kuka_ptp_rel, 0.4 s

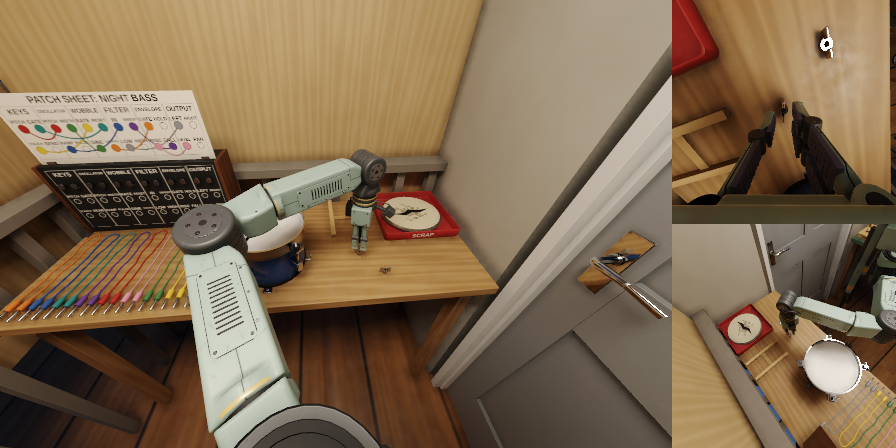R joints -22 99 85 95 80 94 47, 701 -235 57, 0 0 -100, -86 52 0, 20. Torso joints 612. Head -16 39. Camera 238 -24 533, 75 -21 -63, -28 -96 0

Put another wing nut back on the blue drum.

PTP_REL {A1 0.06, A2 -1.26, A3 1.37, A4 0.29, A5 1.28, A6 -1.12, A7 0.61}
